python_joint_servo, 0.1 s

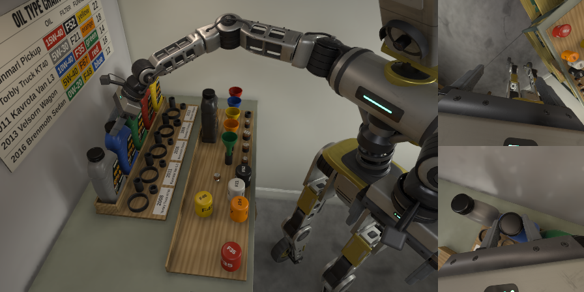R joints 100 59 -118 63 -82 36 8, 633 -492 228, 64 -4 -77, -7 -100 0, 46. L joints 108 59 -83 124 -69 103 -112, 334 216 354, 0 0 -100, 0 -100 0, 110. Torso joints 482. Base. Camera 690 278 812, -36 -62 -69, -86 50 0
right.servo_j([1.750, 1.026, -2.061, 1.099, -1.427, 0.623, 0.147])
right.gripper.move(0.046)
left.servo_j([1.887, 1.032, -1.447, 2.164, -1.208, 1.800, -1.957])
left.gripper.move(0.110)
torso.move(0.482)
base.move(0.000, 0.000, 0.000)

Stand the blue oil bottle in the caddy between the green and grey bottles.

right.servo_j([1.749, 1.025, -2.058, 1.095, -1.424, 0.625, 0.143])
right.gripper.move(0.072)
left.servo_j([1.886, 1.034, -1.447, 2.166, -1.208, 1.800, -1.957])
